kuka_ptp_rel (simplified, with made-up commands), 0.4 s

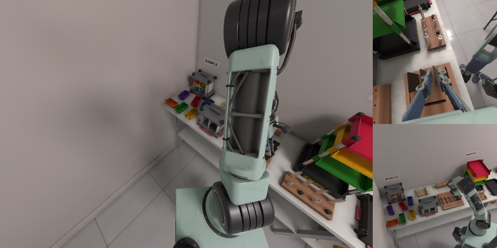R joints -7 31 -44 125 -14 38 -65, 262 -299 81, -35 -36 -86, -68 73 -2, 18. Torso joints 339. Base. Camera -4 131 647, 63 -3 -78, -6 -100 0

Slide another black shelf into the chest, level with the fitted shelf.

PTP_REL {A1 -0.32, A2 0.11, A3 -0.20, A4 0.14, A5 -0.20, A6 -0.20, A7 0.46}
GRIP(1.0)
